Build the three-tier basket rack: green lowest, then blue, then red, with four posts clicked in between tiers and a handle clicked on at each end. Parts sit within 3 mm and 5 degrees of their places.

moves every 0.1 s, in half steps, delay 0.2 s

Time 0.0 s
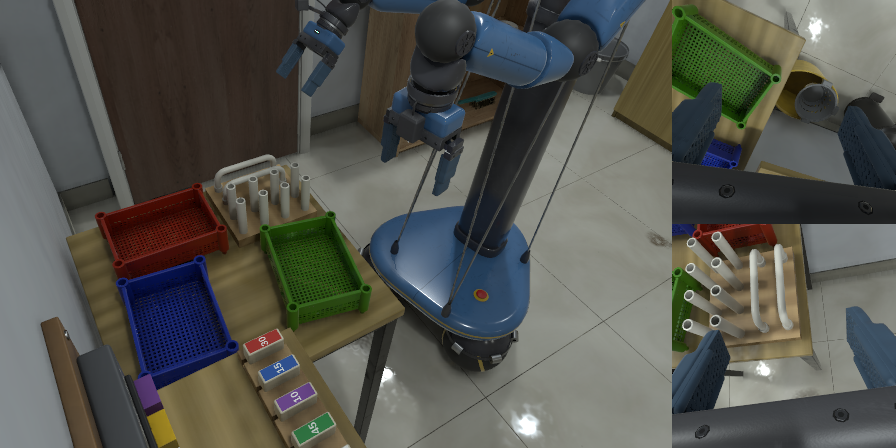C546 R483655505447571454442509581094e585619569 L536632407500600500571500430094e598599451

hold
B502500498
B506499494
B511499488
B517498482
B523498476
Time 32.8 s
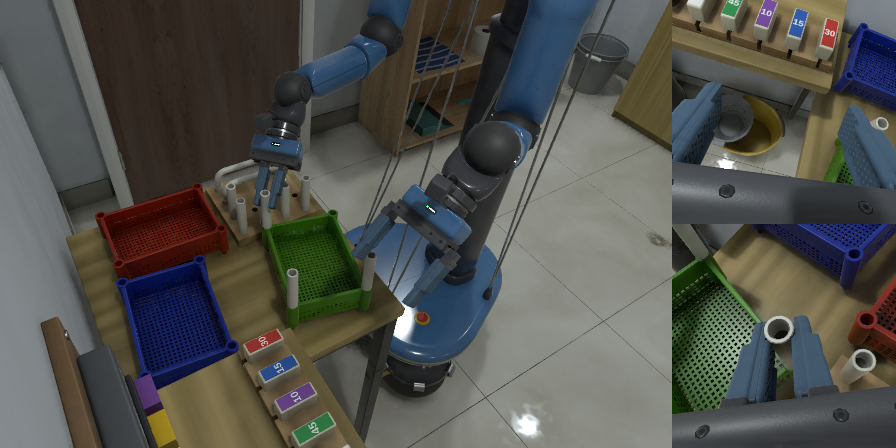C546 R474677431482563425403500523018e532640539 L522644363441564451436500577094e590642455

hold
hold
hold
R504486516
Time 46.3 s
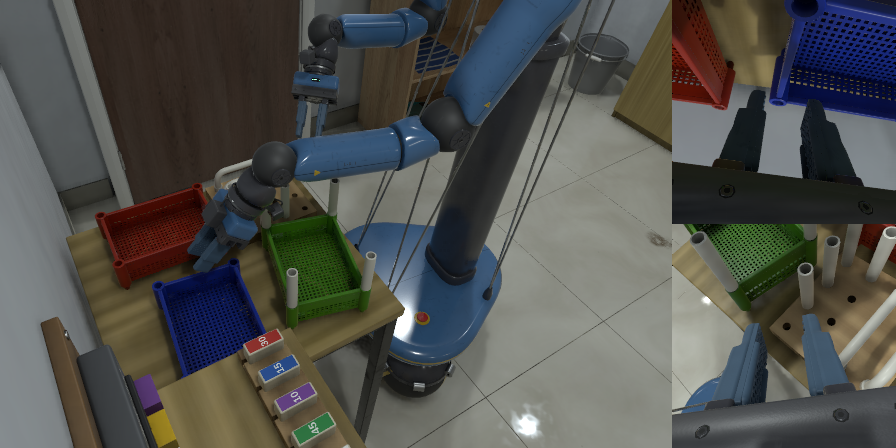C546 R493669476489564424401500514031e563639569 L447683400441576473543501410031e556634444

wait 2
L491514495499498498500
L481528493
L485534494500498500500
L494536498
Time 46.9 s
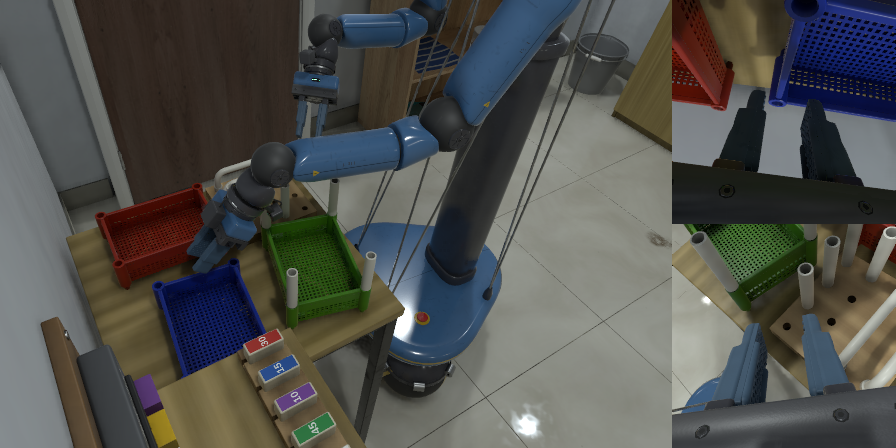C546 R493669476489564424401500514031e563639569 L445685399442577472544500410031e553632443

L500534500
L500528500
L500518500
hold
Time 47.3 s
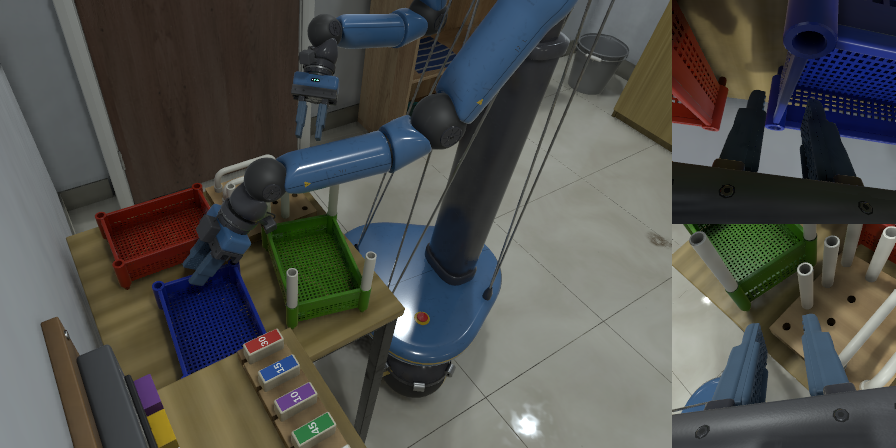C546 R493669476489565424401500514031e563639569 L444693399443577471544500410031e551631443

hold
hold
L502500501500500500469
hold
hold
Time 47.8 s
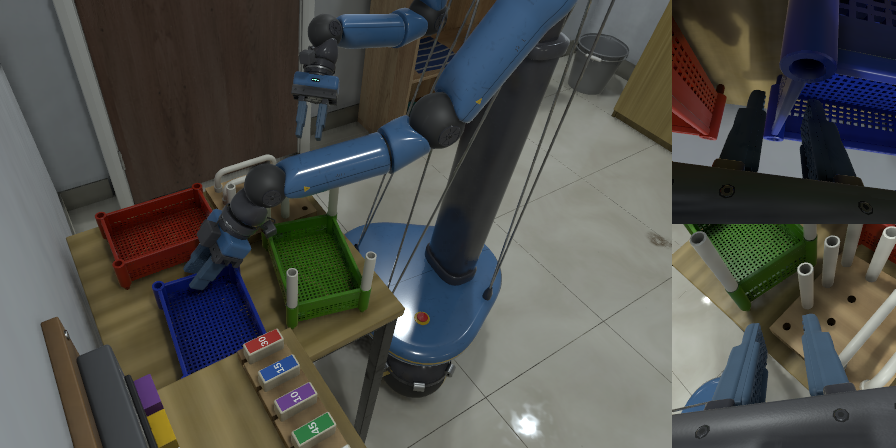C546 R493669476489564424401500514031e563639569 L444695399443577471544500410031e550631443

L500498500
hold
hold
hold
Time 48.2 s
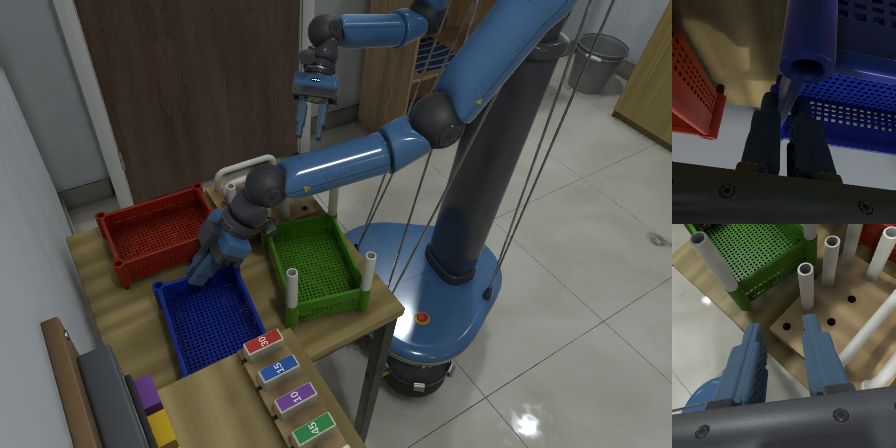C546 R493669476489564424401500514031e563639569 L444695399442577471544500410007e550631443

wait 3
L499486502
L499470504
L495454511498502499500
L491442518498504499500
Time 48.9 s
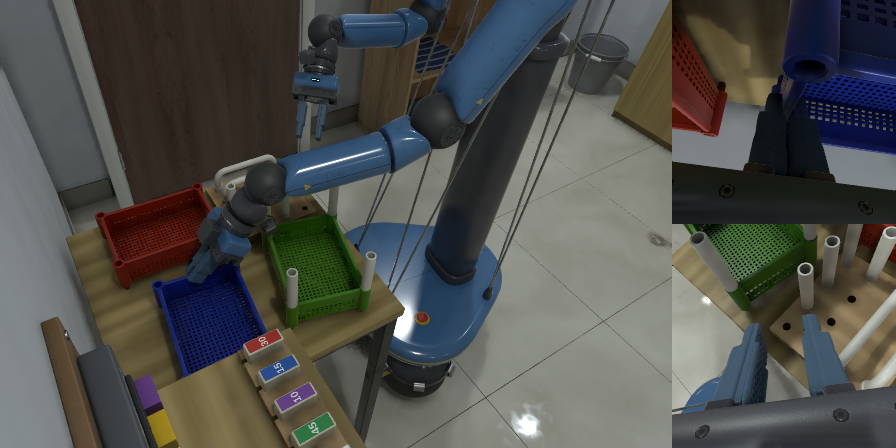C546 R493669476489565424401500514031e563639569 L444692399442577472544500410006e551631443

L494426527500508500500
L502414536500512500500
L514410539500516500500
L524410540500518500500
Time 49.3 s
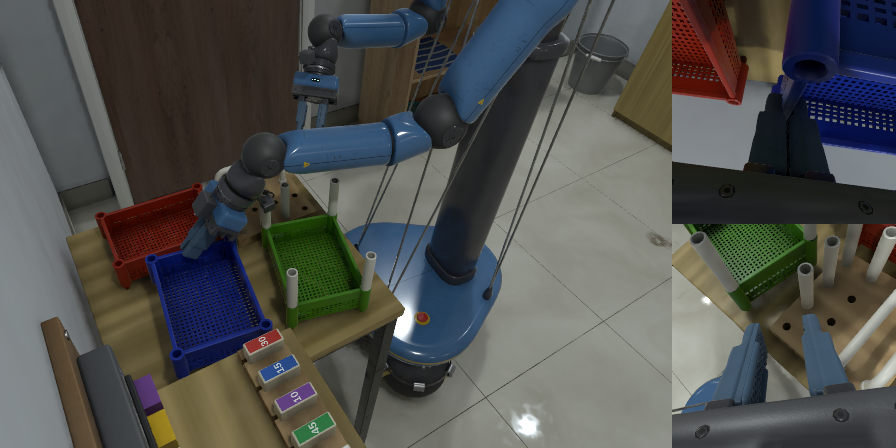C546 R493669476489564424401500514031e563639569 L443676405441577475539500408006e553633445

L538418540498516499500
L548426543498512499500
L558434546500508500500
L565442548
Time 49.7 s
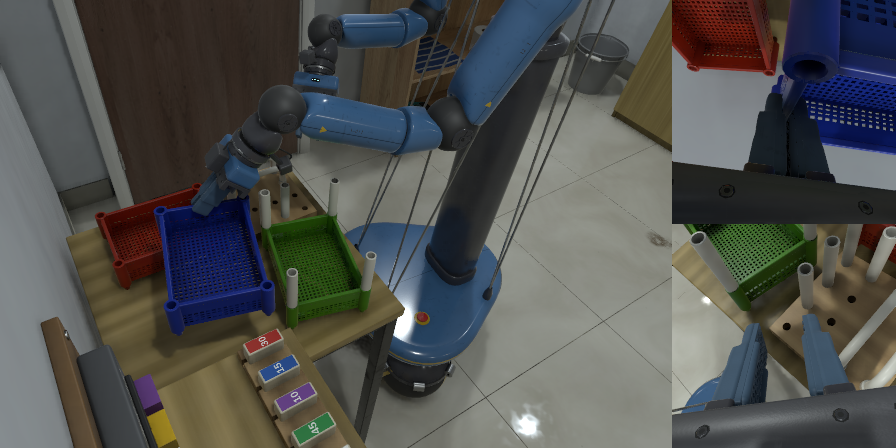C546 R493669476489564424401500514031e563639569 L451658414439577481529500404006e560636448

L572454552
L576464553500498500500
L579476552500494500500
L581488552500492500500
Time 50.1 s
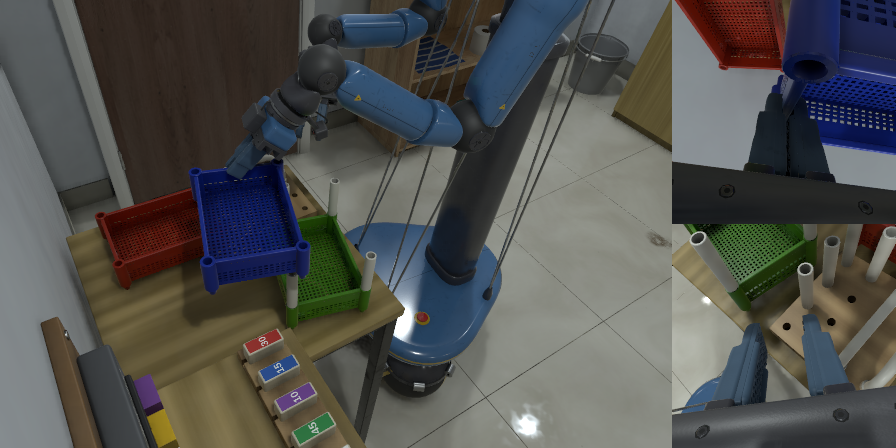C546 R493669476489564424401500514031e563639569 L466647425438577482528500404006e571640453

L578502546
L572512538501498498500
L557516527501498498500
L539514516
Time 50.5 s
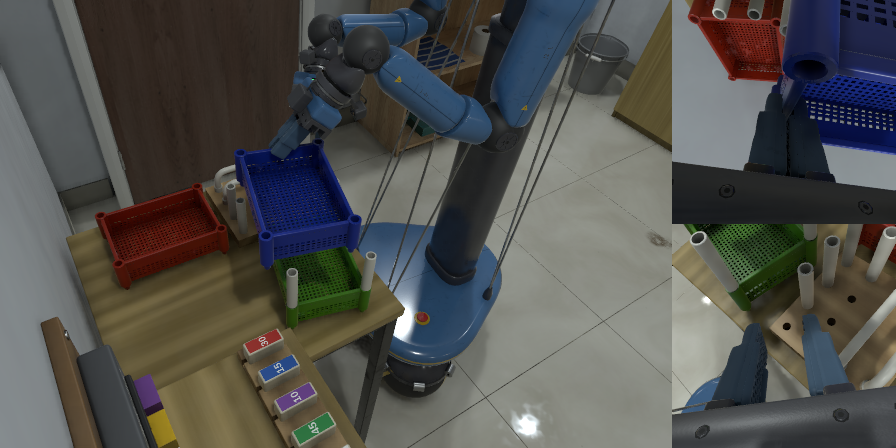C546 R493669476489564424401500514031e563639569 L484647435439577480532500405006e588642457

L521508506
L506502502
L500500500498500499500
hold
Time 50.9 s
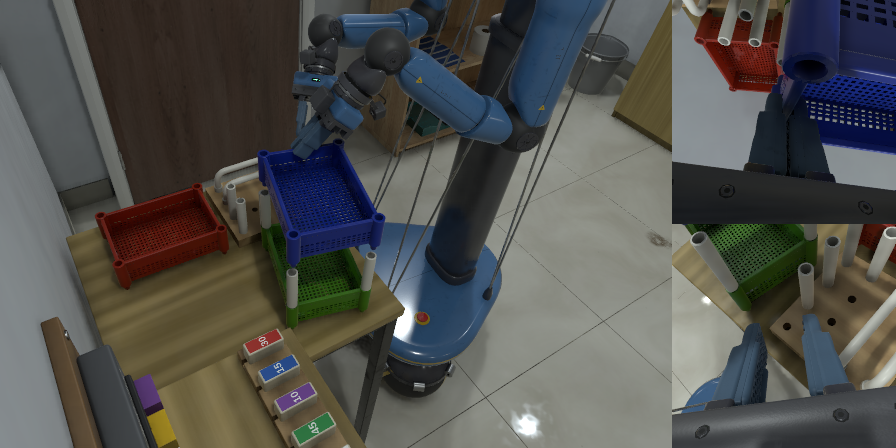C546 R493669476489564424401500514031e563639569 L489648437439577480532500405006e594642458

L500500500
L500500500
hold
L500506500
L500518500
L500524500
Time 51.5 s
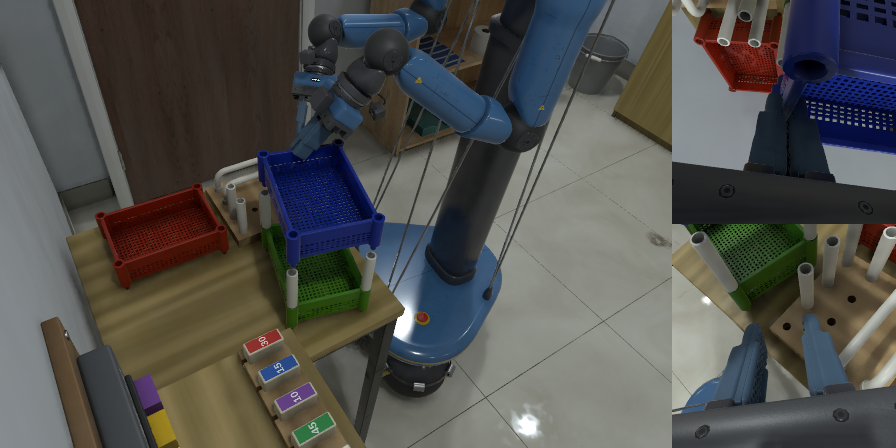C546 R493669476489564424401500514031e563639569 L489649437439577479532500405006e594642458

L500524500
L502522501
L502520501
L500518500
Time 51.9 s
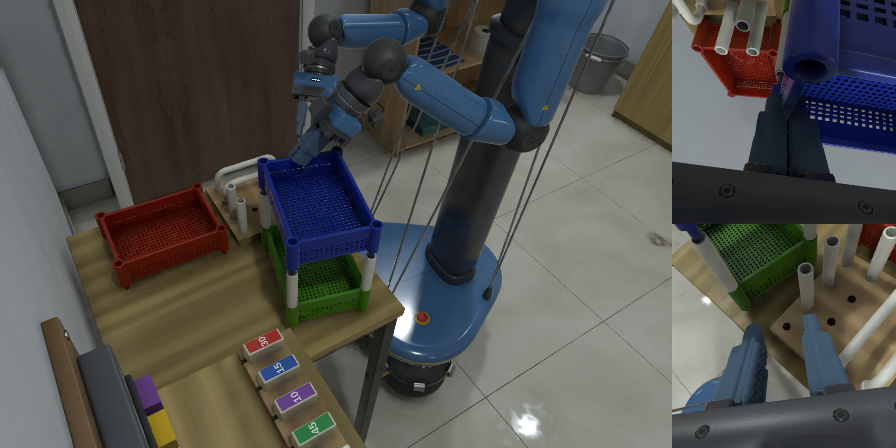C546 R493669476489564424401500514031e563639569 L489654437439577479532500405006e597642459

L500512500
L500506500
hold
hold
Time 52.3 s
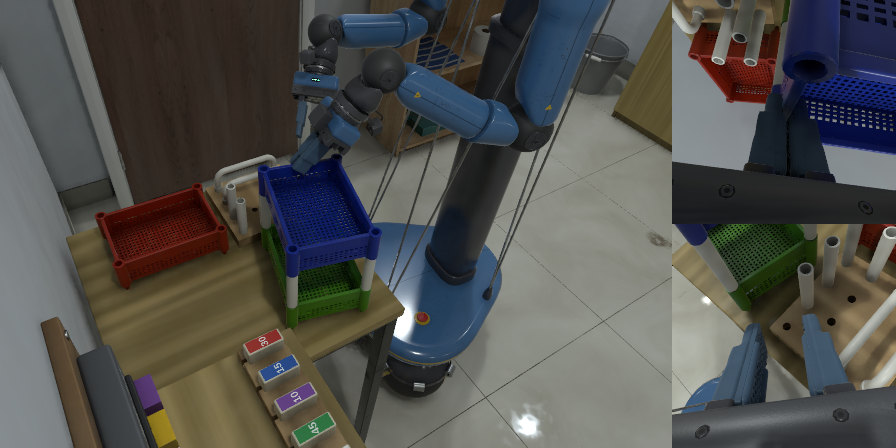C546 R493669476489564424401500514031e563639569 L489657438439577479532500405006e598642459

L500500500
hold
hold
hold
hold
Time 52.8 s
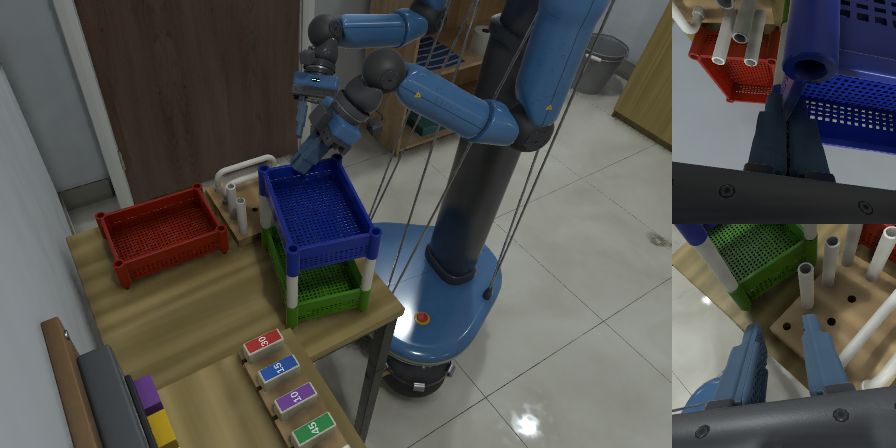C546 R493669476489564424401500514031e563639569 L489657438439577479532500405006e598642459

hold
hold
hold
L500500500500500500515
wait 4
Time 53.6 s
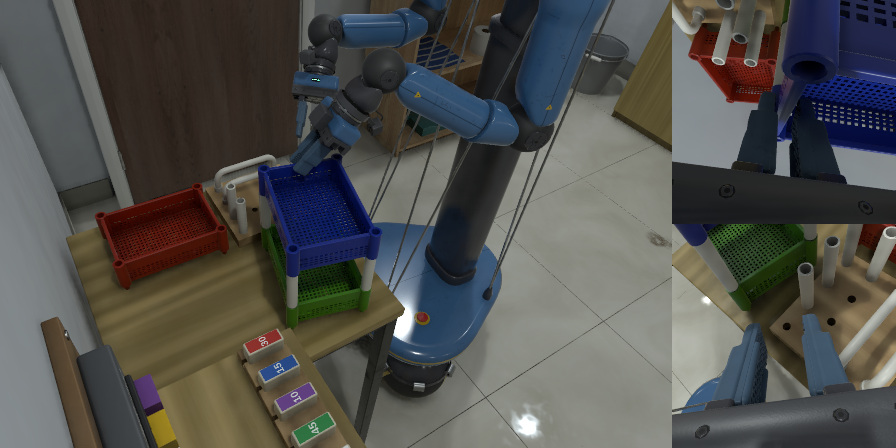C546 R493669476489564424401500514031e563639569 L489657438439577479532500405021e598642459

hold
R477504485500504500500 L508480502
R453508468500508500500 L515464504
R432512453500512500500 L515466500502498501500
R420514446500516500500 L510474493506494502500
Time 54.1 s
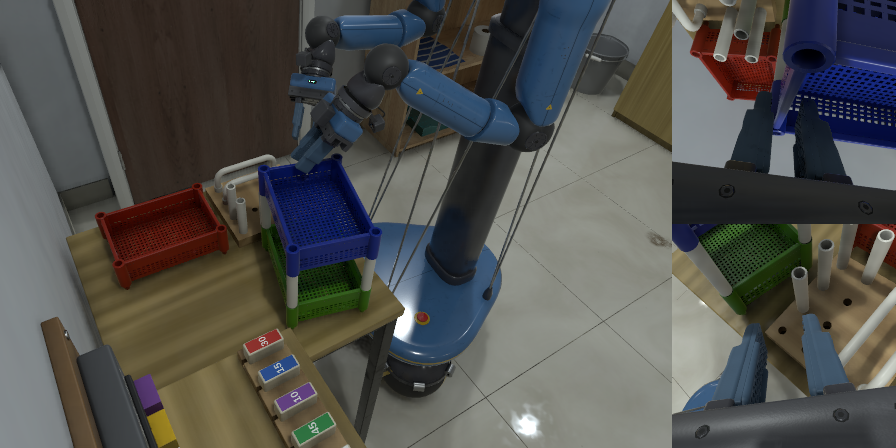C546 R488670473487564425401500517031e558640566 L491653438439576479532500405021e598642459

R415514442500520500500 L512476472517478507500
R415514442500520500500 L516476451528462512500
R420514446500518500500 L522478438533452516500
R425512449500516500500 L523478436536448519500
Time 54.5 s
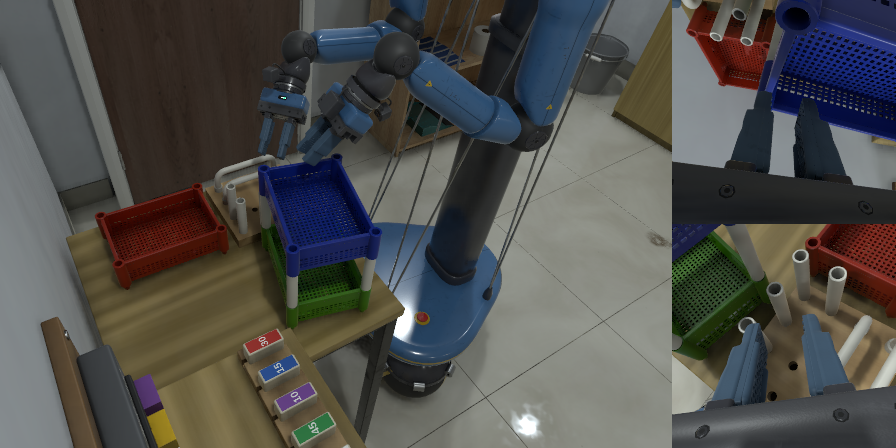C546 R469673460477564427405501530031e544642555 L494648432439576479547513413021e598642459

R439510459499512502500 L522480438538446519500
R456508471499508502500 L522482440538446519500
R477504485 L525484443540448520500
L527486443540448520500
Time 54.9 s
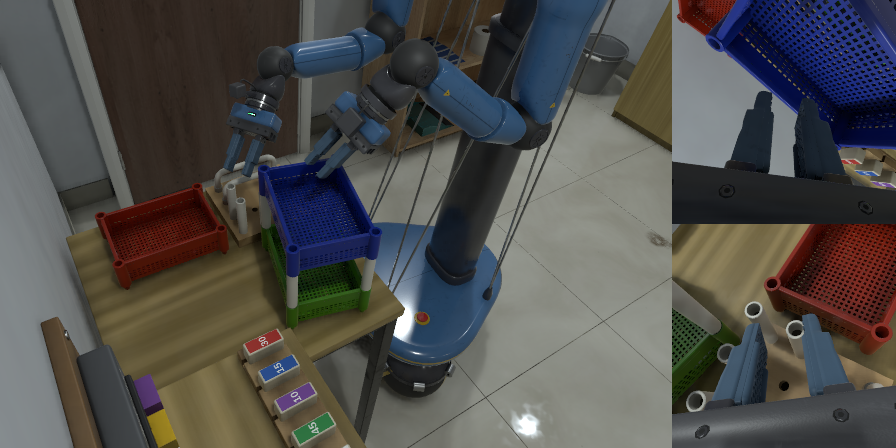C546 R456676451471564429408500539031e533641545 L498643418437574475572543446021e597642460

L528490446538448519500
L528492448538448521500
L530494448539448522500
L531496449539448522500
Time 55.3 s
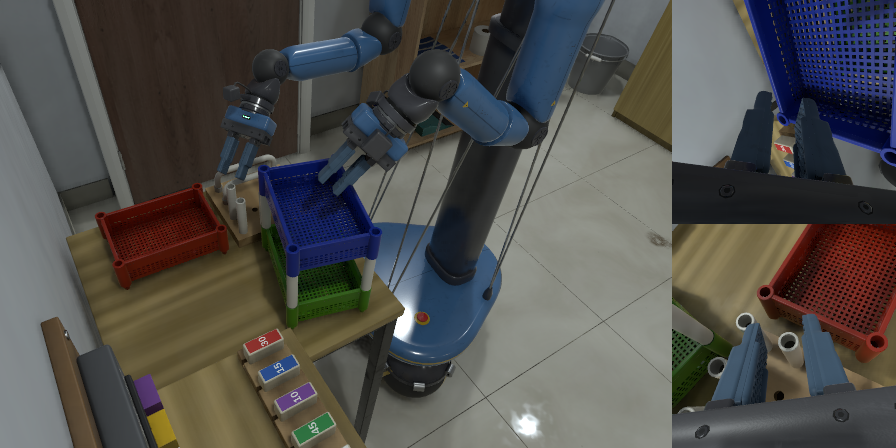C546 R455676451470564429408500539031e533641545 L504641406436572473576565494021e596642461

L531498451539448522500
L533500451539450522500
L535500452539450524500
L537502452539450524500
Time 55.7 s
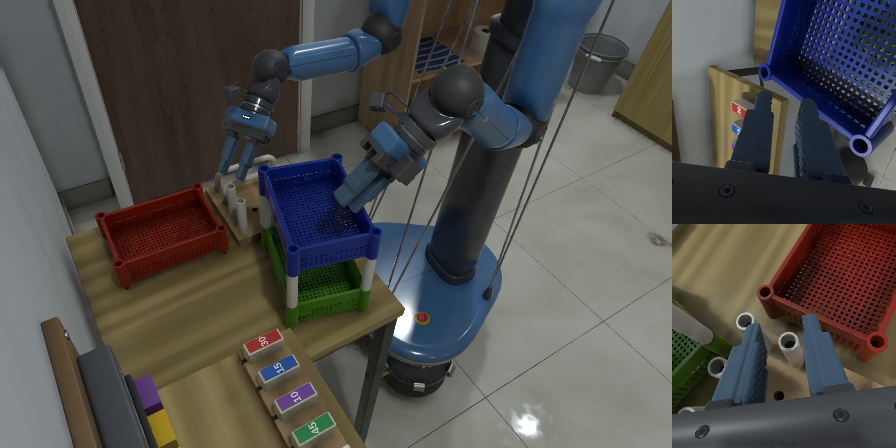C546 R455676451470564429408500539031e533641545 L511640394436570470557570543021e595642461

L536502454539450524500
L536502454539450524500
L539506453541450524500
L541506451540450526500
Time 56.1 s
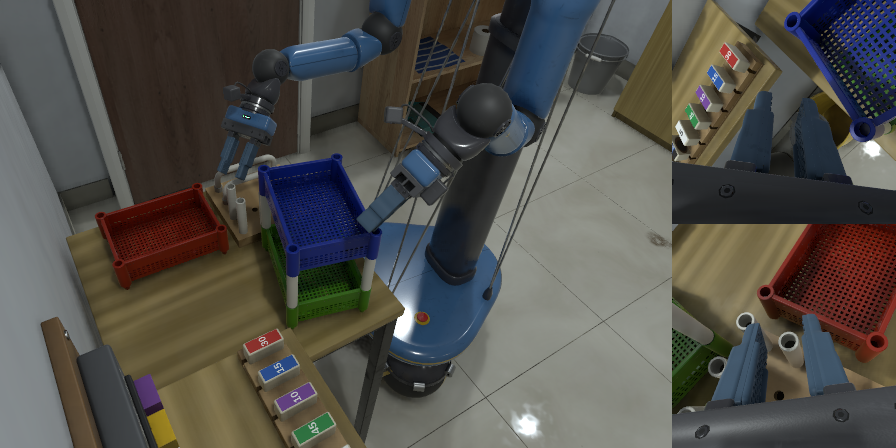C546 R455676451470564429408500539031e533641545 L519641384435568466521558578021e594642461

L542506450540450526500
L542508448538450526500
L545508446538452528500
L545510446538454528500
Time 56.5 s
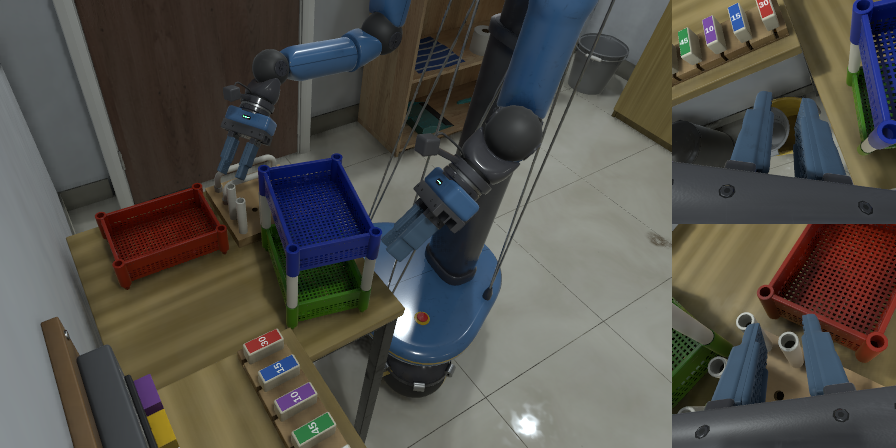C546 R455676451470564429408500539031e533641545 L529643372435566463478531593021e592642459

L537508452531462522500
L526506462522472517500
L514504479512486510500
hold
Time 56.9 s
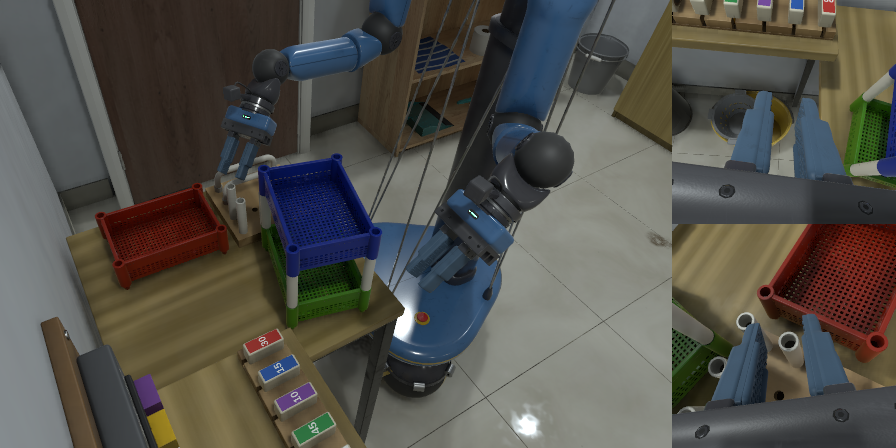C546 R455676451470564429408500539031e533641545 L536644363435565460451504587021e591642456

hold
hold
hold
R496514493
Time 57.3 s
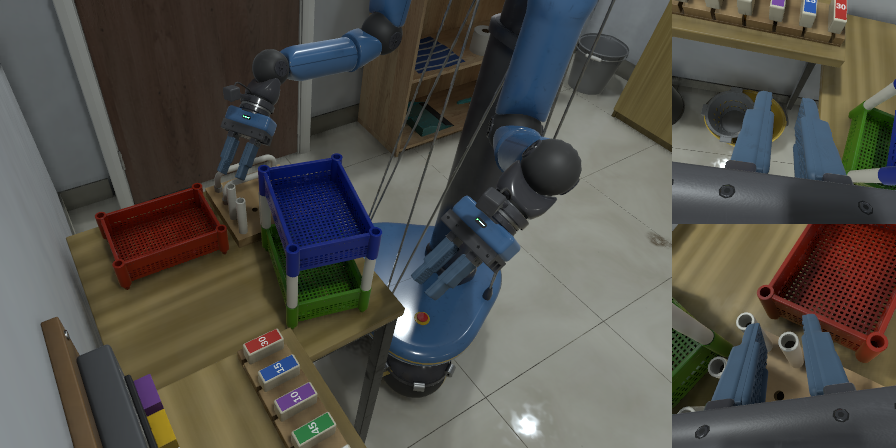C546 R455676451470564429408500539031e533641545 L537645361435564460447500585021e591642455

R492530483
R495544488
R499550498
R499546502
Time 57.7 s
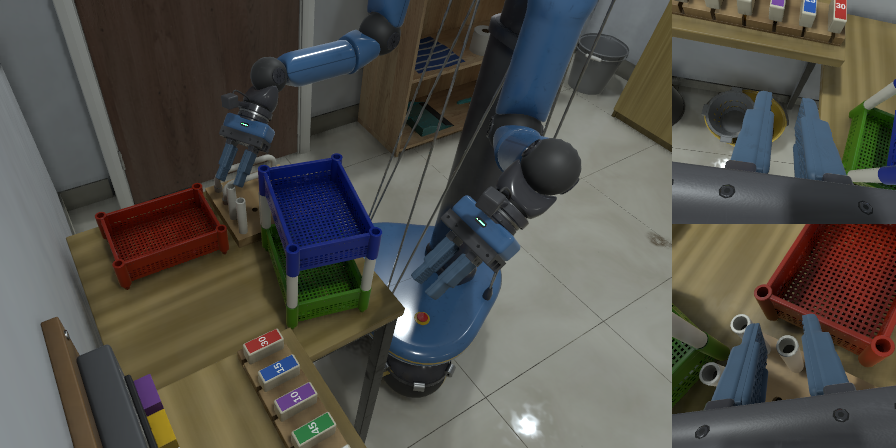C546 R454682448470564429408500539031e531641543 L537645361435564460447500585021e591642455

R499536502502502501500
R502520501
R502504501500500500500
hold
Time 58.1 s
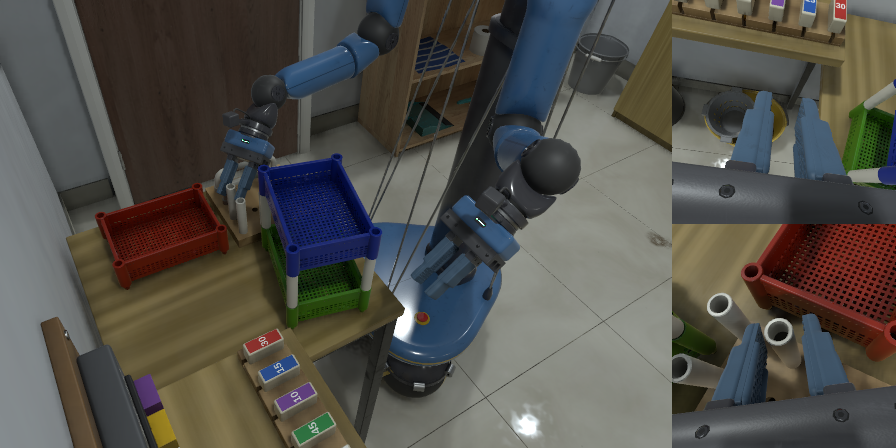C546 R454690449470564430408500540031e530641543 L537645361435564460447500585021e591642455

R500500500
R500500500500500500469
hold
hold
hold
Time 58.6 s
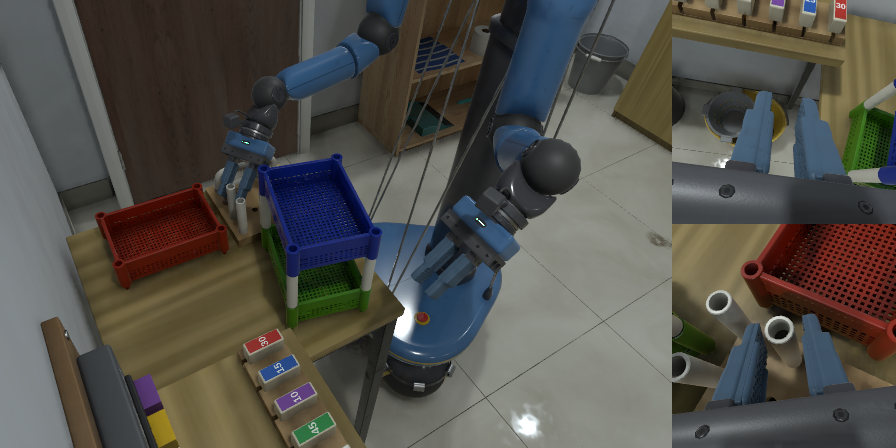C546 R454690449470564430408500539031e530641543 L537645361435564460447500585021e591642455

hold
hold
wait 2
R500476500
R499448498
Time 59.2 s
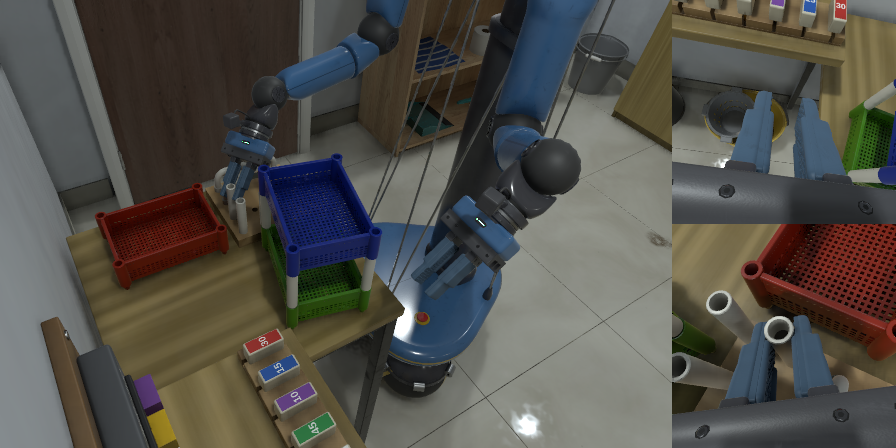C546 R454690449470564430408500539018e530641543 L537645361435564460447500585021e591642455

R495426490500496500500
R490414478500492500500
R487412459500492500500
R492416440500492500500
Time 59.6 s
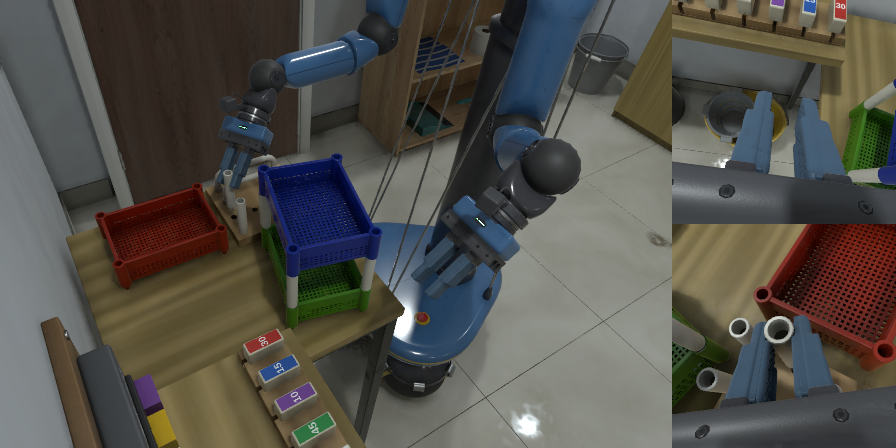C546 R453675446472564429407500537018e529640541 L537645361435564460447500585021e591642455

R507424425500490500500
R523430419500490500500
R538436419500490500500
R548440420498486499500
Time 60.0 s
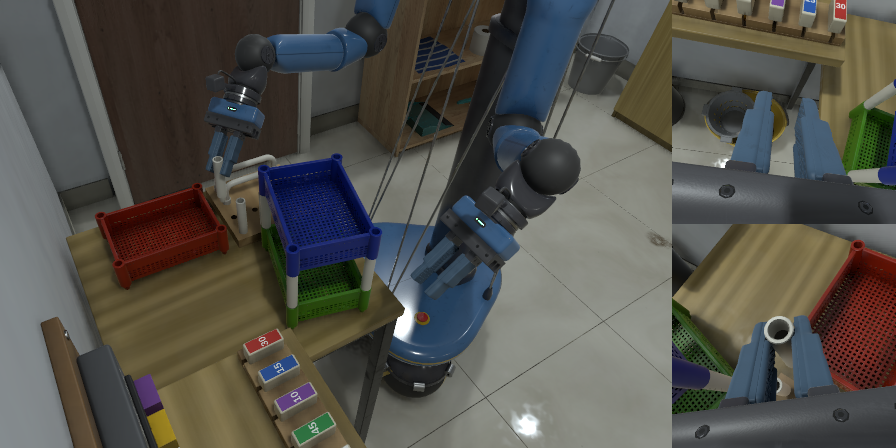C546 R454658431477565427405500530018e521636531 L537645361435564460447500585021e591642455

R554442422500484500500
R556442422500482500500
R557444425501480498500
R561446426501480498500
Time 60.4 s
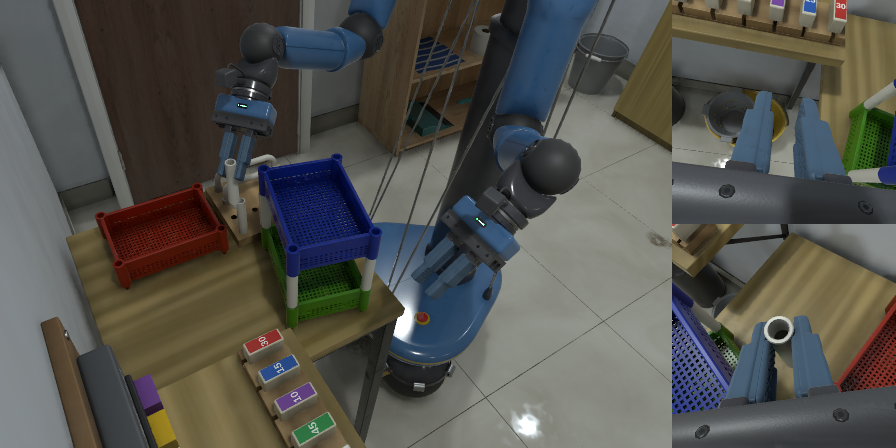C546 R465645413485565425402500519018e518631519 L537645361435564460447500585021e591642455

R563448425498480499500
R563450425498480499500
R564462429500482500500
R563476435500486500500
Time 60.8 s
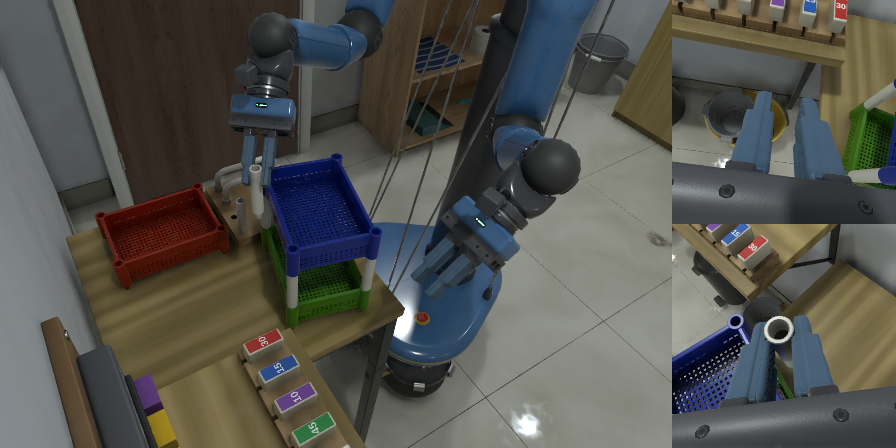C546 R479634396497565424400500504018e516624506 L537645361435564460447500585021e591642455

R550492448500492500500
R537500465
R519502485
R505500497
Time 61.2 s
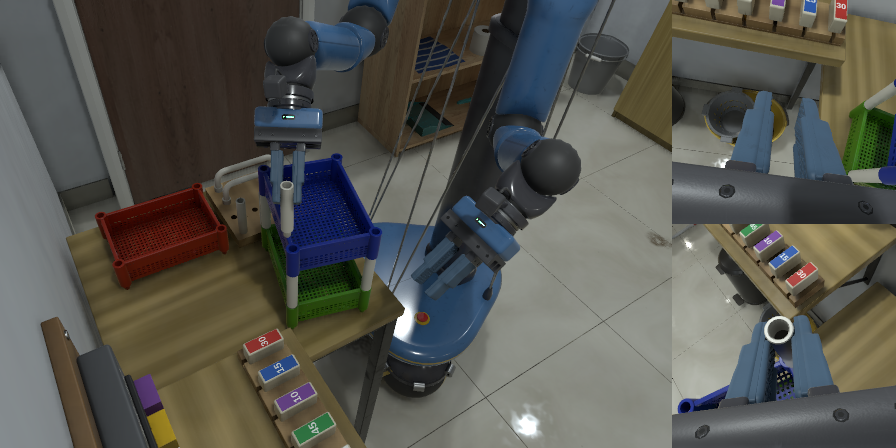C546 R490631384503565424400500497018e519619498 L537645361435564460447500585021e591642455

hold
hold
hold
hold
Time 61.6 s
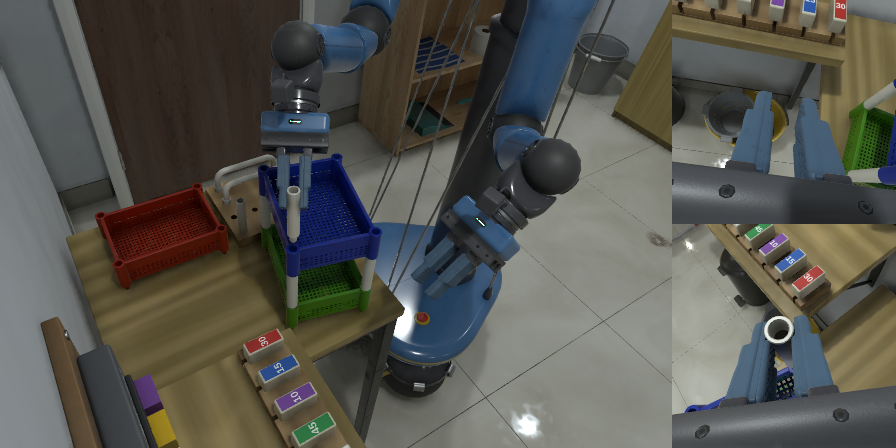C546 R491631384502565424400500497018e519619498 L537645361435564460447500585021e591642455

R500512500
R499524502498500501500
R499526502
R499522502
R500520500
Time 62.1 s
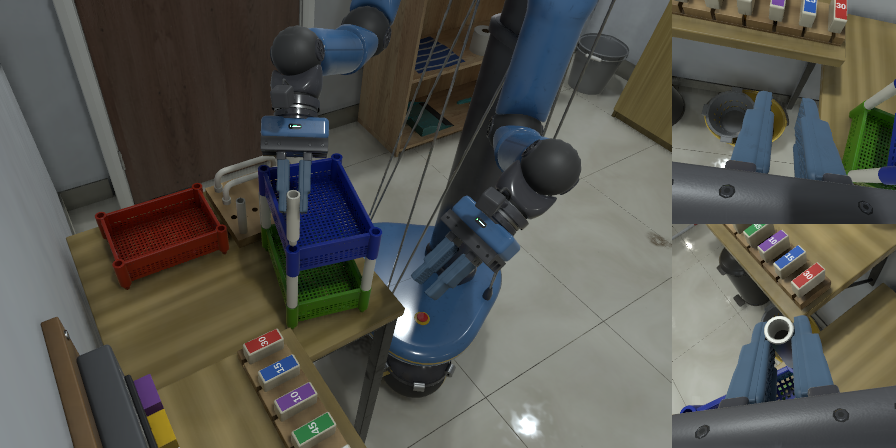C546 R491635384502564423400500497018e520620499 L537645361435564460447500585021e591642455

R500524500
R500532500
R500538500
R501542502
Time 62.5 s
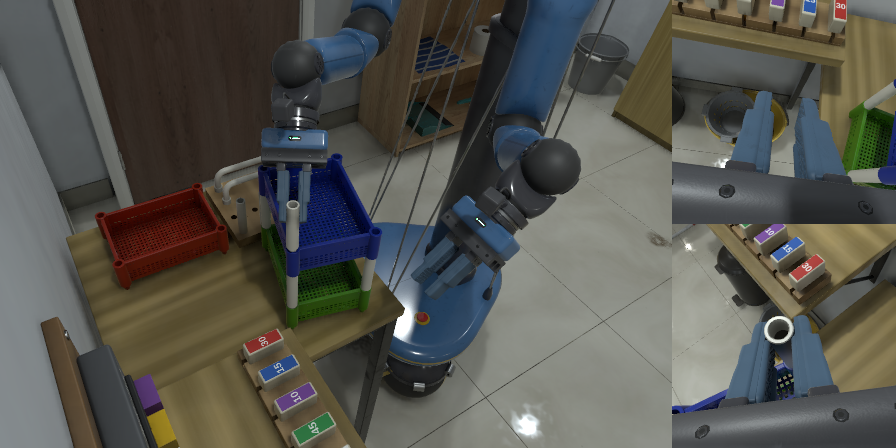C546 R490639383502563423400500497018e520621500 L537645361435564460447500585021e591642455

hold
R500522500
R500506500
R500502500
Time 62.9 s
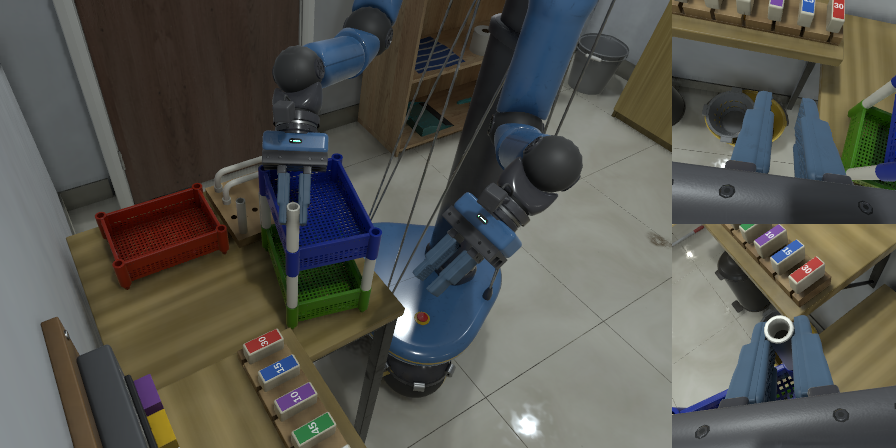C546 R490639384502561421400499497018e520621501 L538644362435564459447500585021e591642455

R501502502
L501496502500498500500
hold
hold
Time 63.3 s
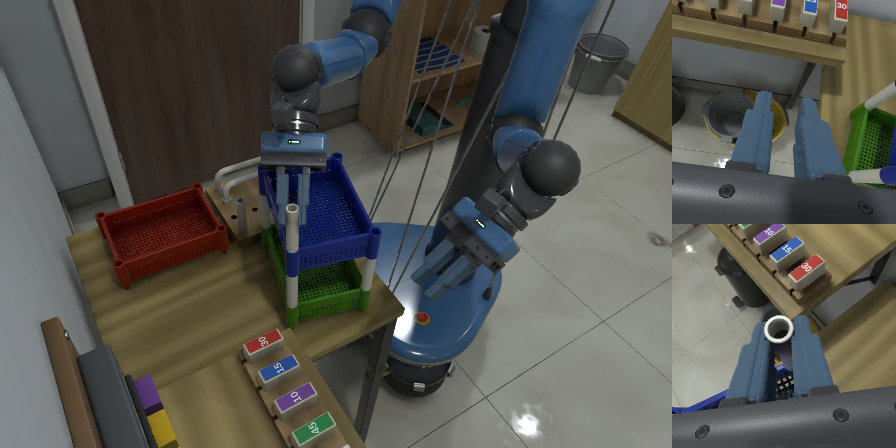C546 R490639383502563422400500497018e520621500 L537645361435564460447500585021e591642455

hold
R500502500502500499513
hold
hold
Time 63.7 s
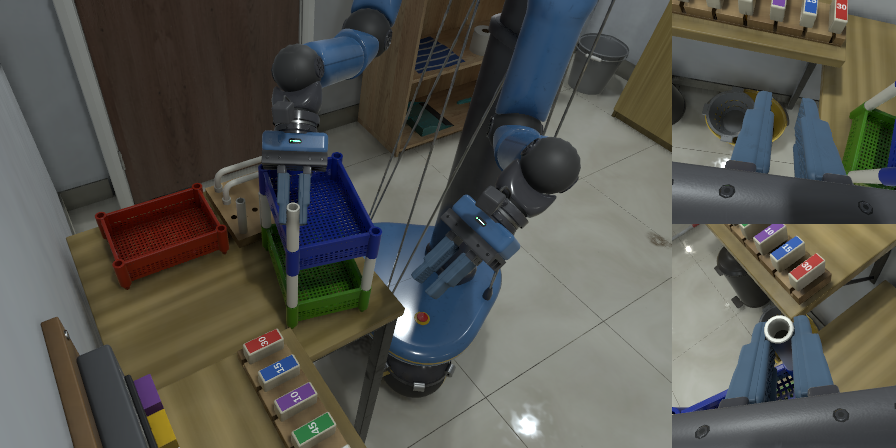C546 R490640384502563423400500497018e520621500 L537645361435564459447500585021e591642455

hold
hold
hold
hold
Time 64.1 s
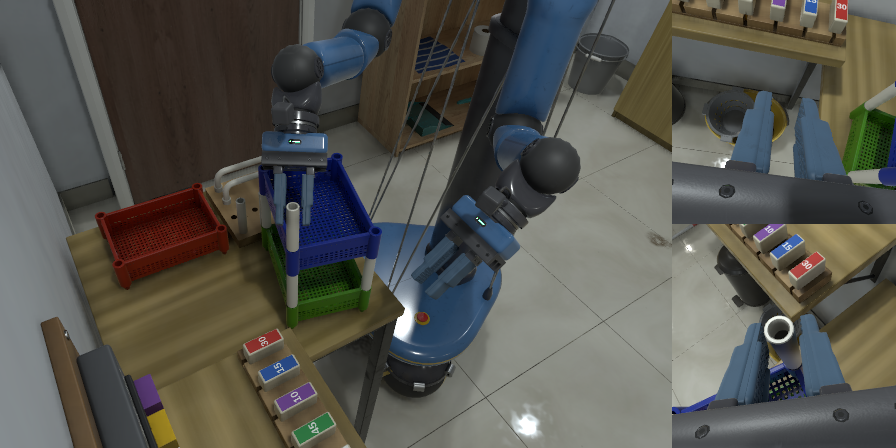C546 R490640384502564423400500497031e520621500 L537645361435564459447500585021e591642455

hold
hold
R499484518
R498472535
R498476535
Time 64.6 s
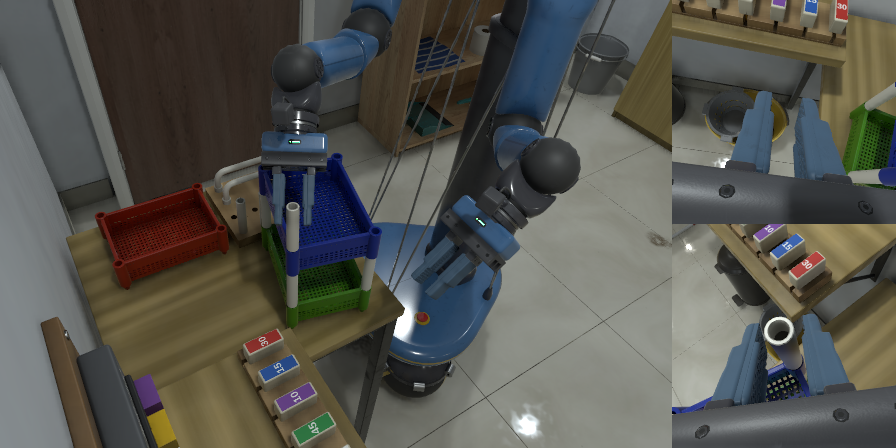C546 R491639384502564423400500497031e520621501 L537645361435564459447500585021e591642455

R499486533
R492498548
R488510569
R485516589500502500500
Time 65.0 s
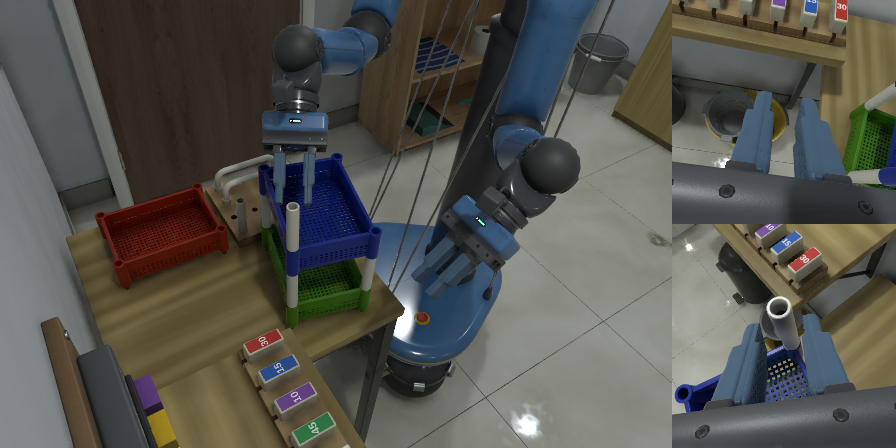C546 R490635392502564423400500497031e521626507 L537645361435564459447500585021e591642455

R483518601
R484522606502502501500
R483524603502502501500
R481528601500506500500
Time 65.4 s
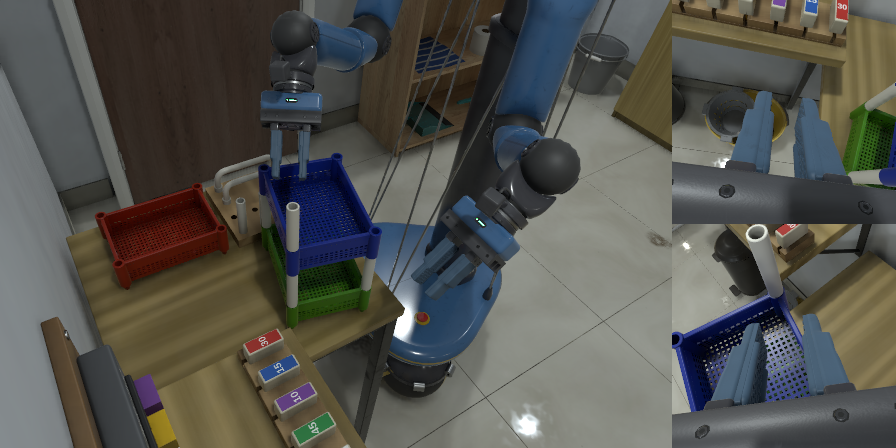C546 R487639413501564423400500498031e524635523 L537645361435564459447500585021e591642455

R480534598500508500500
R479546594500512500500
R479558588500516500500
R482574576502516501500
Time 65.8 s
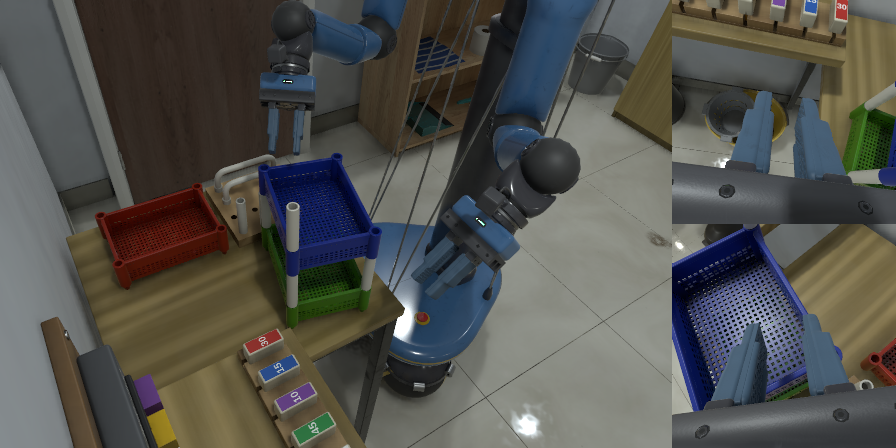C546 R483645435497564423400500504031e531640540 L537645361435564459447500585021e591642455

R490586562502518501500
R502590544500516500500
R508584529500512500500
R511566518500508500500
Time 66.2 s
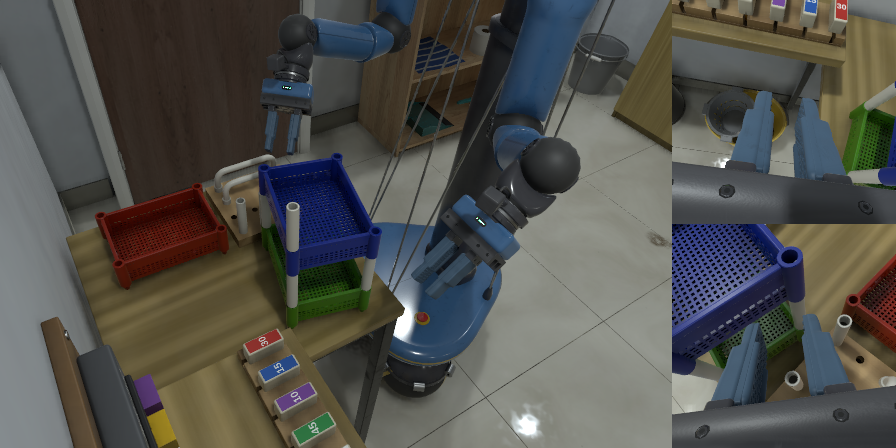C546 R480663451487564425401500516031e542642553 L537645361435564459447500585021e591642455

R512548510500506500500
R507524504
R502506501
hold
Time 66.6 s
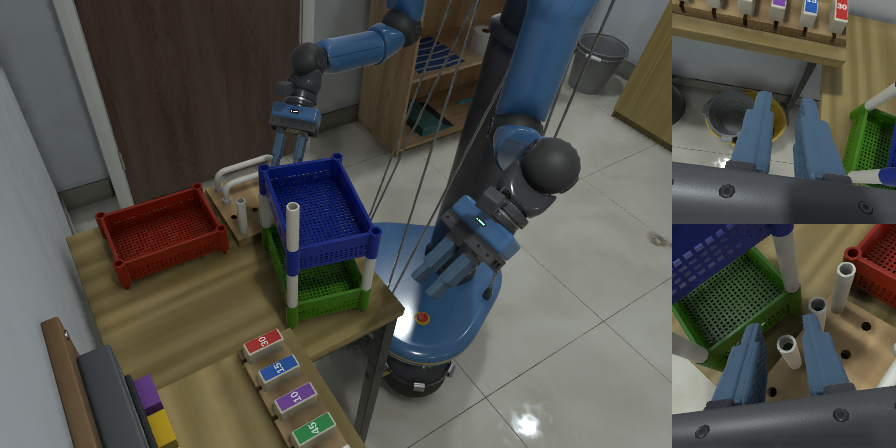C546 R482676454483564425402500522031e546642557 L537645361435564459447500585021e591642455

hold
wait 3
R499498498
hold
hold
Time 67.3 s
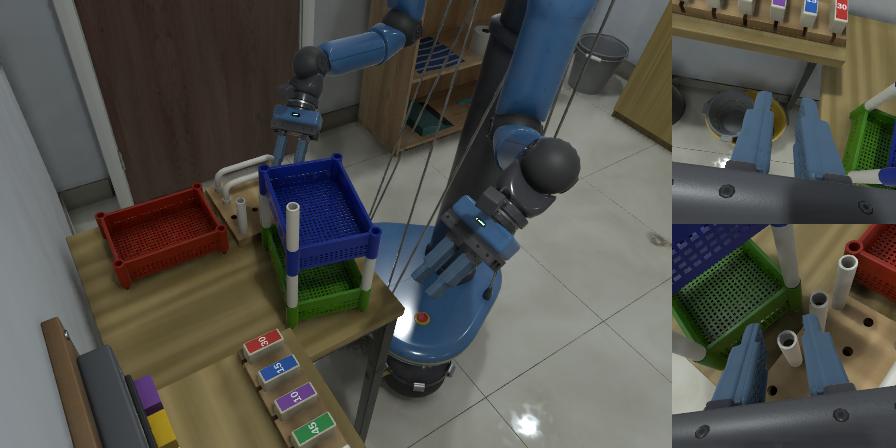C546 R482676454483564425403500522031e546642557 L537645361435564459447500585021e591642455

hold
R498514491
R497530482
R498542487
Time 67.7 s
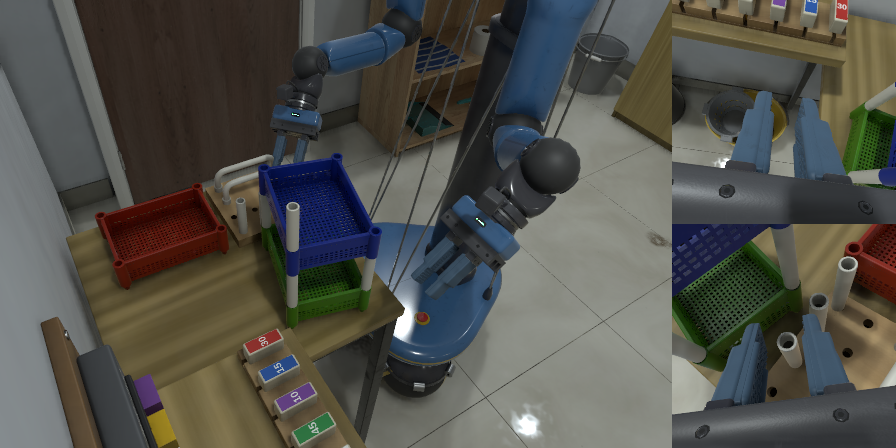C546 R482677453483564425403500522031e545642557 L537645361435564459447500585021e591642455

R501550496
R502546501500502500500
R499536502
R499520502
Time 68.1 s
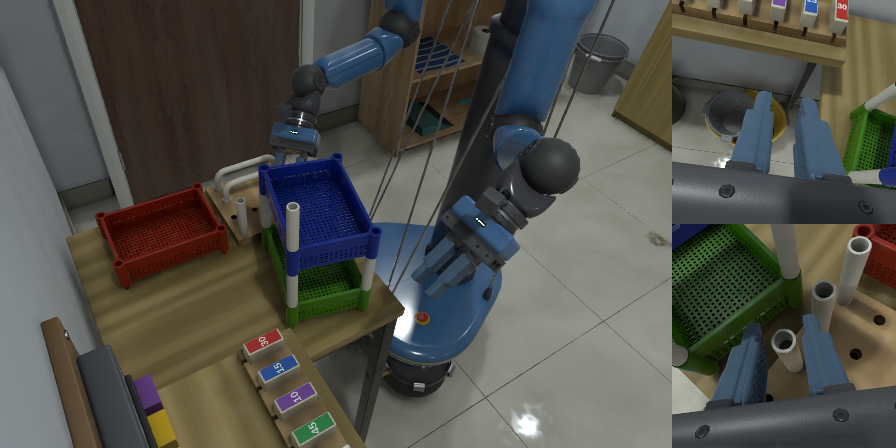C546 R482686451483564425403500522031e544642555 L537645361435564459447500585021e591642455

R500506500
hold
hold
R500498500500500500469
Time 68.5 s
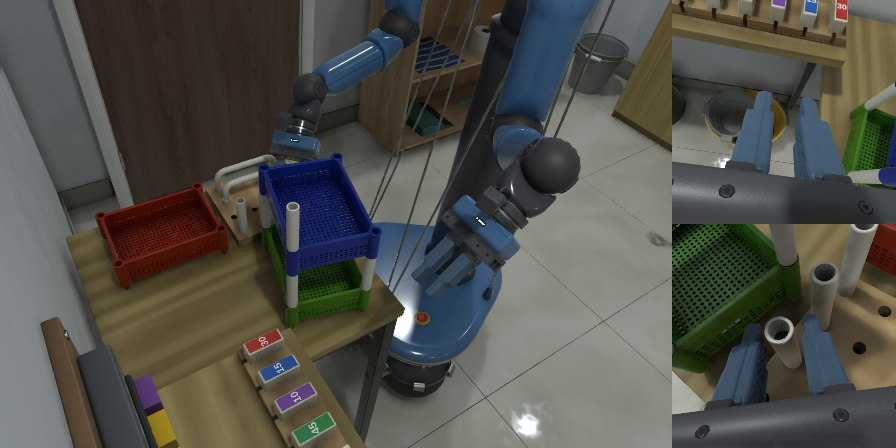C546 R482690451482564425403500523031e544642555 L537645361435564459447500585021e591642455

hold
hold
hold
hold
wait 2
